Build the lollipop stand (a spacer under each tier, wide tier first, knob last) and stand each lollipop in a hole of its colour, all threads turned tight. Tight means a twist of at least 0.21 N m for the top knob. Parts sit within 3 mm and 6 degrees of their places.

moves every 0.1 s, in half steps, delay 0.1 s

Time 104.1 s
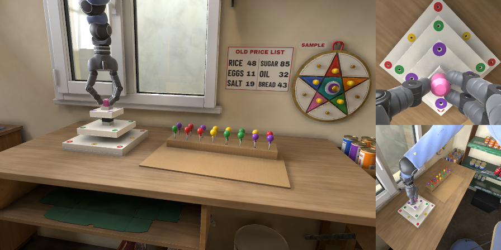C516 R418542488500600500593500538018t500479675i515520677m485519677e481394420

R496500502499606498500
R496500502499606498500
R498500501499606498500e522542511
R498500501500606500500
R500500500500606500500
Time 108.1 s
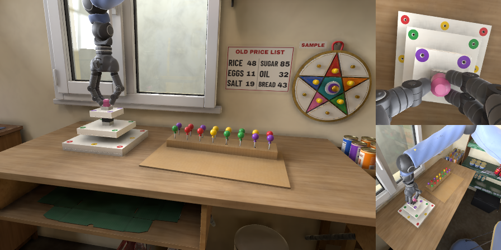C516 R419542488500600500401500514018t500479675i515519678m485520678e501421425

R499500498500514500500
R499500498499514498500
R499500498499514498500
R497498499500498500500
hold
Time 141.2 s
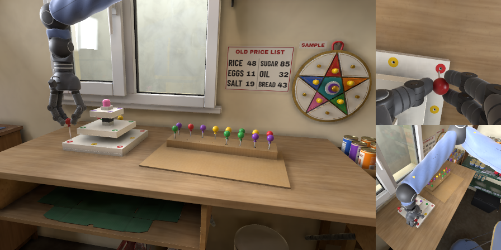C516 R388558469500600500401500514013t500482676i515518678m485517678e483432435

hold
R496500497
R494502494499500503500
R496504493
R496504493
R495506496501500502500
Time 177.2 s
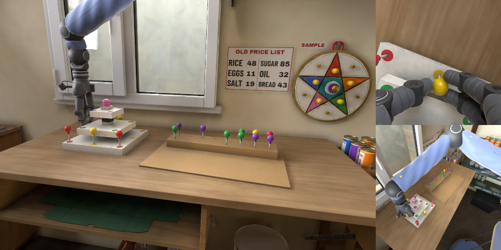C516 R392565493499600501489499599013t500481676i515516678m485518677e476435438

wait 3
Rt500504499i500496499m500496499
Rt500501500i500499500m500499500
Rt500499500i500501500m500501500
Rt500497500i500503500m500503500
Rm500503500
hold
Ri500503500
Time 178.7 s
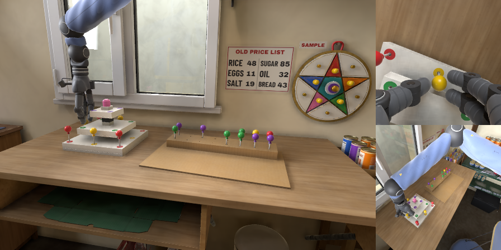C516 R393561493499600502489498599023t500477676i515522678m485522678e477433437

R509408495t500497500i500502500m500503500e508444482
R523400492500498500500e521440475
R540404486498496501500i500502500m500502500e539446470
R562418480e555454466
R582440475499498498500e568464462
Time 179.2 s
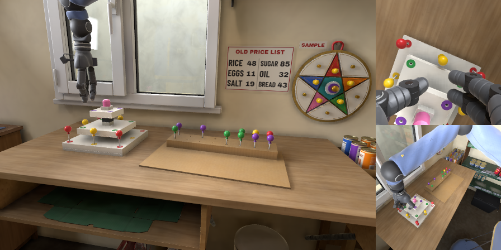C516 R399537491498600502487498599028t500474677i515524678m485524678e483418431

R591462472499498498500e576478460
R598482471497498499500e580490459
R601498469497496499500e582498458
R601506469e581502457
R599510470499498498500e578506456
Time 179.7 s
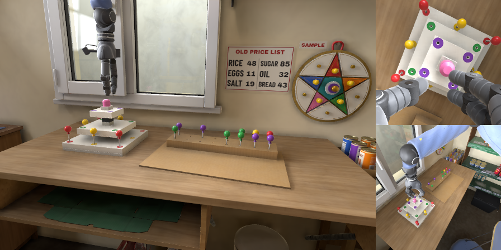C516 R426531484499600501485499599028t500474677i515524678m485524678e505412419

R599512470499498498500e578514456
R599512470e577514452
R602514470499498498500e573512450
R602514470499496498500e570512449
R601512473e568514448
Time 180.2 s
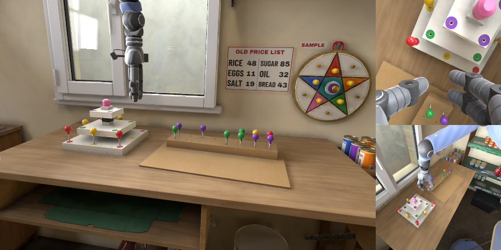C516 R453535476499600501483499599028t500474677i515524678m485524678e526413405

R600512476500498500500e564514446
R601512478500498500500e559516446
R602512479499498498500e556518448
R603512481499498498500e552520449
R604512483499498498500e550518449
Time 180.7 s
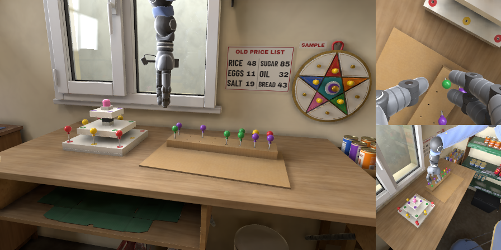C516 R481539470499600501480499598028t500474677i515524678m485524678e544417390

R605512485501498497500e547518448
R603512486501496497500e542518451
R603512486e537518455
R604512490499498498500e535520459
R604514492e530522463
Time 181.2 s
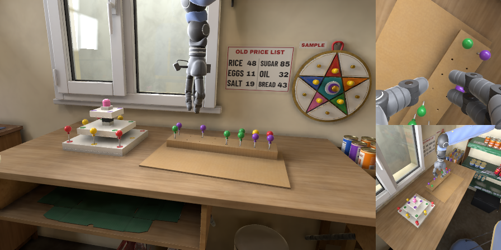C516 R510543466499600500478499598028t500474677i515524678m485524678e556421375

R604514492501498497500e527520465
R605512494501496497500e523516467
R605510496e525530471
R605512496e527544474
R604514495501498497500
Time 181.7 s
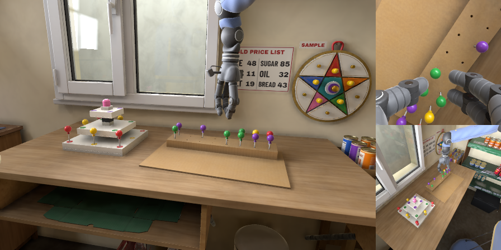C516 R539547465499600500476499597028t500474677i515524678m485524678e563426365

R604514495
R605512496501498497500
R603514497500496500500e505516497
R598518497e505526502
R584520496501498497500e508540502
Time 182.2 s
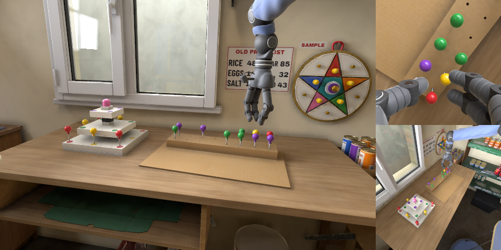C516 R568552465498600500473500596028t500474677i515524678m485524678e568433360

R559524496
R535518497
R511506499
hold
hold
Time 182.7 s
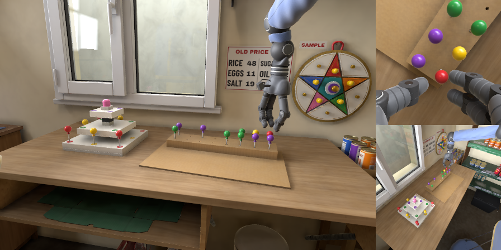C516 R580557464499600500473500596028t500474677i515524678m485524678e569439360

hold
R496514500
R494532501
R495538498
R496534497
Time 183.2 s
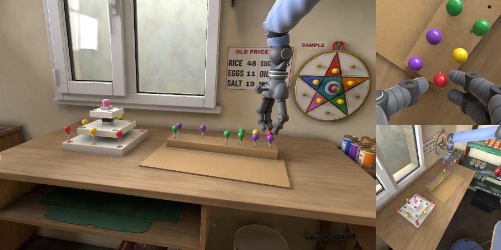C516 R579562465499600500473500596028t500474677i515524678m485524678e569440361

R496518497e501524506
hold
hold
Rt500504500i500495500m500496500
Rt500505500m500495500
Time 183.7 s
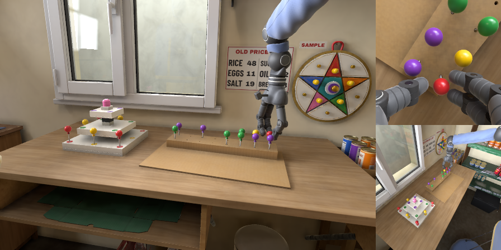C516 R579566465499600500473500596028t500474677i515524678m485524678e570444361

Rt500505500i500495500
Rt500505500i500495500m500495500
Rt500505500i500495500m500495500
Rt500503499i500498499m500498499
Rt500505497i500496498m500496498
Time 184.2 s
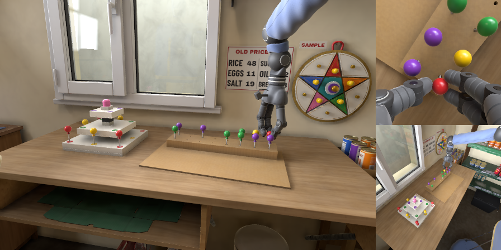C516 R579566465499600500473500596015t500480677i515517678m485519678e570444361

Rt500508496i500495497m500494497
R497492499t500507497i500495498
R497472499t500505499i500496499m500495499
R497452499
R490440507
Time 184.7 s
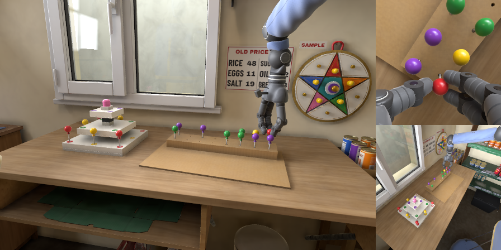C516 R579563465499600501473499596014t500481676i515517677m485518678e570443361

R479442520
R458466549t500506498m500495498
R441498572e458500583
R425516581e451506592
R418514571e456508578
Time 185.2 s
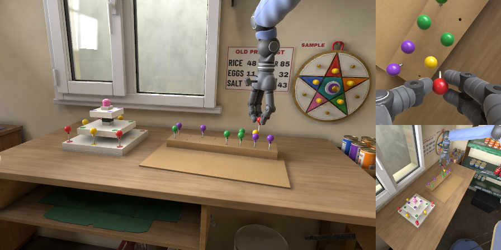C516 R569555477499600500473500596014t500481676i515517678m485518678e565439369

R406506541e470506550
R395492511
R391482483t500507497
R393476469t500506498
R398474457e508490485
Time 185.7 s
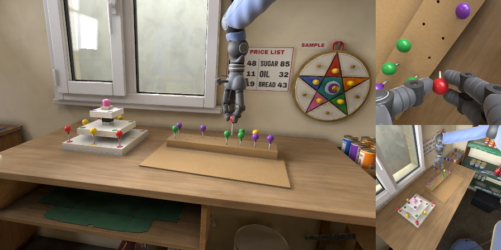C516 R544555483500600500473500596013t500481676i515517678m485518678e559438379

R402472448t500507498m500494498e508488482
R405470444t500508497i500495498m500493498e508490482
R405470444i500494498e506490486
R400470453t500509497m500492498e495488503
R394474463m500492497e488490516
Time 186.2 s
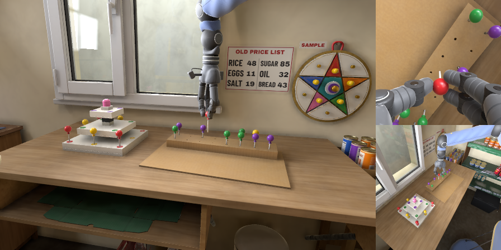C516 R518548470500600501473499596013t500482676i515517678m485518678e561434374

R389480482e476492536
R387484501e459474551
R390492520e441464568
R395496538e436478575
R405502555t500507498m500493498e435496578
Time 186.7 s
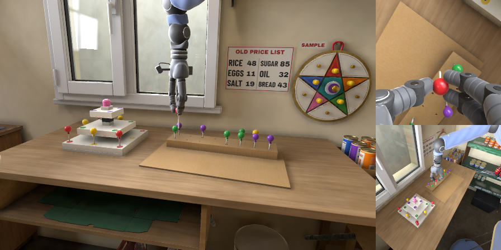C516 R489545470501600501473500596013t500482676i515517678m485518678e552427385

R413508567t500505498i500496499m500494498e431506580
R420510575e429512579
R424512579t500507497i500495499e424518579
R425514581t500508497m500493498e424522574
R427514580t500509496i500494498m500492497e420524572
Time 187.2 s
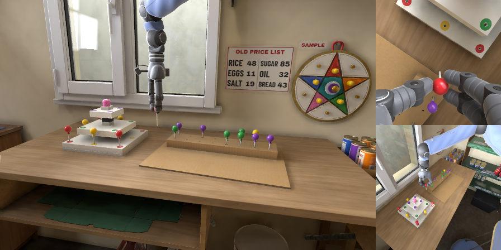C516 R467548489500600500473500596013t500482676i515517678m485518678e532427406

R430522576t500509497e421524565
R436528571i500493498m500491497
R453534548
R475534525
R492522506
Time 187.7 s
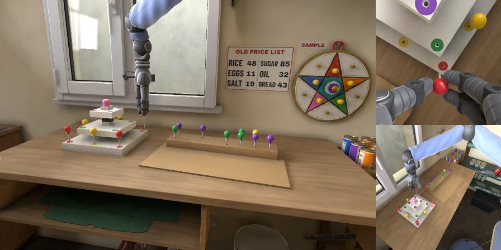C516 R452556507500600499473501596013t500482676i515516678m485518678e512433422

Rt500508497i500495498m500493498
Rt500506498i500496498m500494498
hold
hold
R493500499
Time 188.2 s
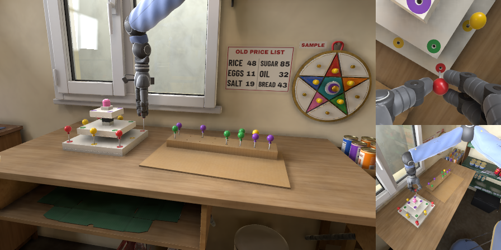C516 R452558507500600500473500596013t500482676i515516678m485518678e511435424

R490500498
R487500498
R489500497
R492504498
R495508498
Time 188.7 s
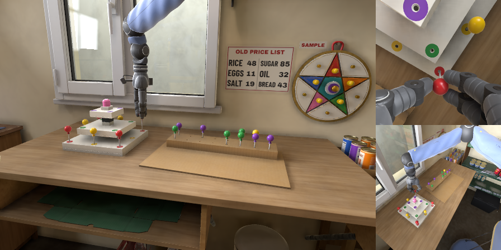C516 R450559507500600500473499596013t500482676i515517678m485518678e511436424

R497508499
R499508498
R499508498
R497508499
R497506499
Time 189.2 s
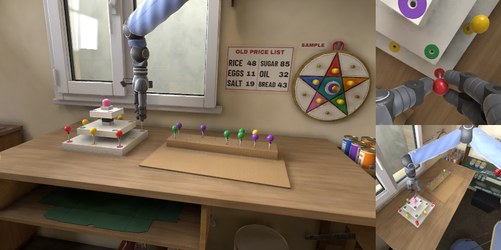C516 R450562507500600500473500596013t500482676i515517678m485518678e510438425

R496506497
R498508496
R499508498e496508505
R499504498e494506506
Re496502502
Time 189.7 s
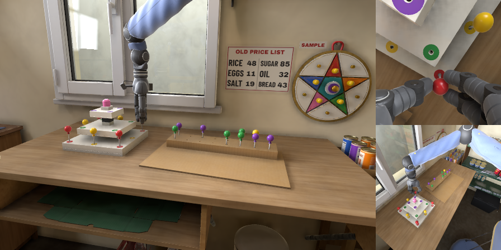C516 R450565508500600500473500596013t500482676i515517678m485518678e510439425

R496498497
hold
Rt500505498i500497499m500495498
Rt500502500i500499500m500498500
Rt500499500i500501500m500501500
Rt500498500i500502500m500502500
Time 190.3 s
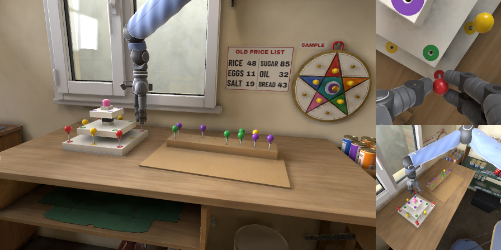C516 R450565507500600500473500596014t500481677i515517678m485518678e510439425

Rt500497500i500504500m500504500
Rt500497500
Rt500497500m500503500
Ri500502500m500501500
R499494498
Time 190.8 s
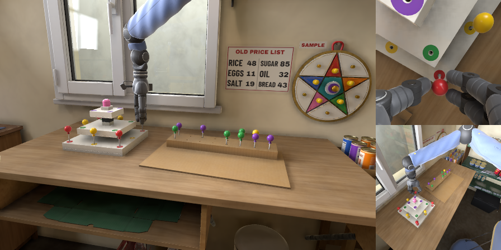C516 R450565508500600500473499596022t500477677i515521678m485522678e510439425

R499476498
R501456497i500501500
R521446489
R546450480501500497500t500498500i500503500m500502500
R574466472501500497500e546478467
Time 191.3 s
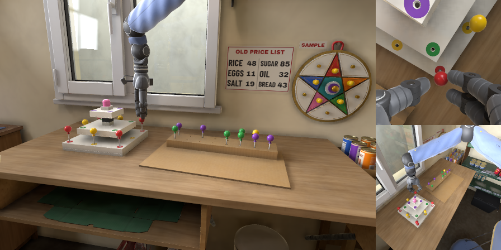C516 R452558507500600501473499596024t500476677i515522678m485523678e512435423

R590480468500500496500t500498500i500502500e554482460
R598492463502500495500e557492458
R599494465501500493500e556496456
R597494464e553496456
R597496464502500495500
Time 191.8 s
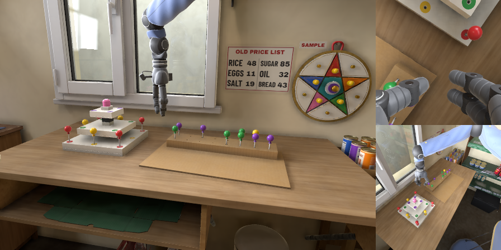C516 R475553499504600502472499596028t500474677i515525678m485525678e528430411

R597498464501500493500
R598498463501500493500e548500454
R597498464502500495500e547500452
R597496464502500495500e548502450
R597496464501500493500e543502452
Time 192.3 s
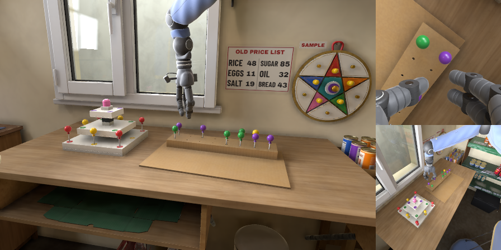C516 R502553490508600504472499596028t500474677i515525678m485525678e542428397

R597498464501500493500e541506453
R597498464e540506452
R597496464502500495500
R597496464501500493500
R596498463501500493500e534510453
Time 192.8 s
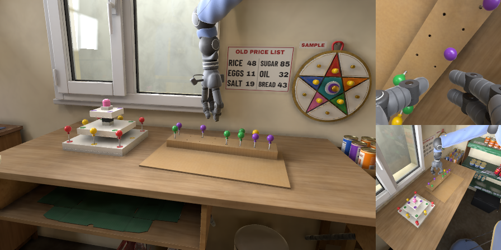C516 R529553480512599505472499596028t500474677i515525678m485525678e554428382

R597498464502500495500e533508451
R597500464502500495500e531508452
R595504465501500493500
R587508467501500493500e530530459
R564512475502500495500e528544467
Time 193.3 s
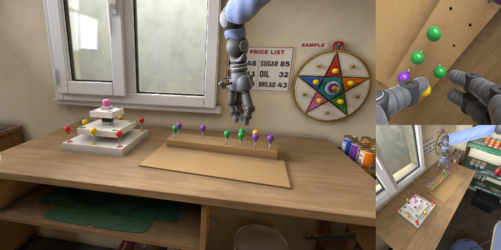C516 R556554471517598505472500596028t500474677i515525678m485525678e563430368

R541514483e517534482
R519510492e507522496
Re500508504
hold
hold
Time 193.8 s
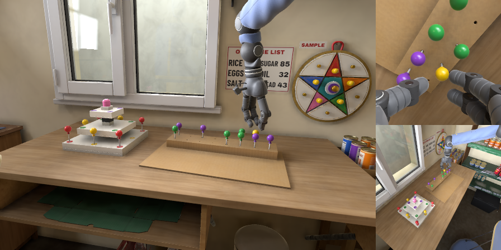C516 R567558468519598506472500596028t500474677i515525678m485525678e568436362

R498496496
hold
hold
hold
hold
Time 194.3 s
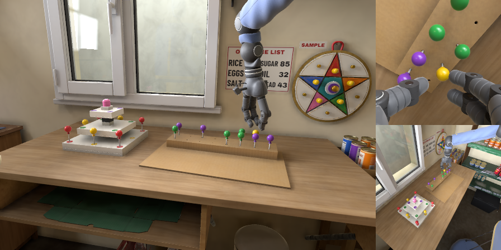C516 R567558467519598506472500596028t500474677i515525678m485525678e568436362

R494512501
R492530502
R495538503
R498532501e501532511
R499518498e503526505
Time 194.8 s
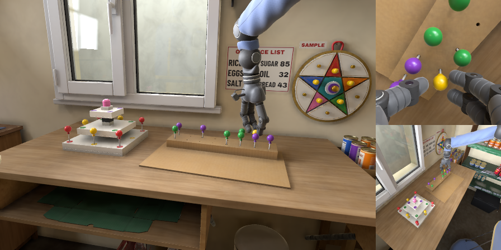C516 R566564468519598506472500596028t500474677i515525678m485525678e567439364

hold
hold
Rt500505500i500495500m500495500
hold
Rt500505500i500495500m500495500
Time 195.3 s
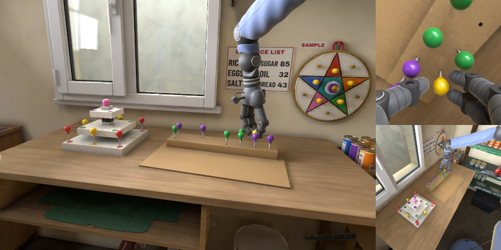C516 R566566468519598506472500596024t500476677i515523678m485523678e568441364

Rt500505500i500494500m500494500
Rt500502499i500498499m500498499
Rt500505498i500496498m500496498
R498492496t500507497i500496498m500495498
R497474499
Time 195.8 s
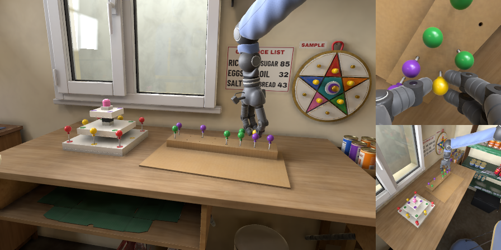C516 R566566468519598506472500596015t500481676i515517677m485519678e568441364

R497452499
R496436497500496500500m500494498
R494432497500488500500i500496499
R484436495500478500500e502476483
R473442492499468498500e503476480
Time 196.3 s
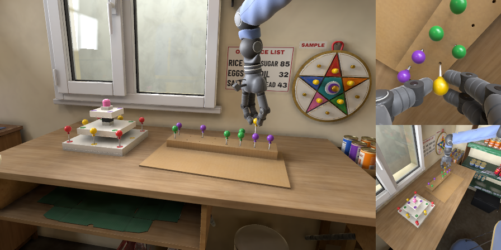C516 R565553468519598508466499594014t500481676i515517677m485518678e569437361

R459450488499462498500t500506498e505484479
R449460484500462500500t500507498i500495499e506486477
R441470484500462500500t500508497i500495498m500493498
R438478481500462500500i500494498
R437486479498462501500t500509497m500492498
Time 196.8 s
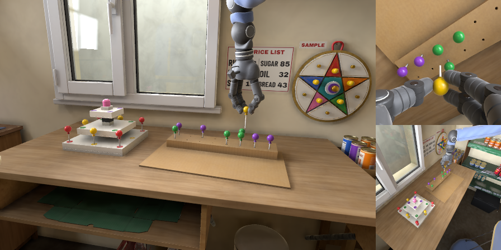C516 R553542465516598514436500577014t500482676i515517678m485518678e570431354

R438488481499462503500
R438490481501462502500m500492497
R437492479500464500500e503498489
R435496480498464501500e502496495
R434496483498462501500t500507498i500495499m500493498e503500496
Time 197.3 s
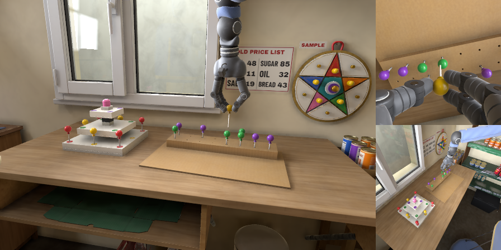C516 R537541460511598518414500550013t500482676i515517677m485518678e571431349

R437498484499462503500t500506498i500496499m500494498e503504496
R435498485501462502500t500507498m500493498e501502497
R434498487501462502500t500508497i500495498
R435498489500462500500t500507497i500496498m500494498
R434498495500462500500i500495498m500493497
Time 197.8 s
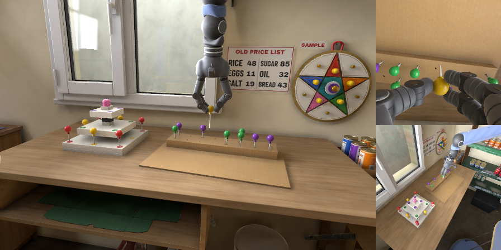C516 R520541456503598521401500517013t500482676i515517678m485518678e571430350

R433498497499462503500t500506498i500497499m500494498e492496518
R434498499499462503500e491496521
R436496503500462500500i500496499e490496524
R435498505500462500500e486496530
R434498508501462502500e485494531
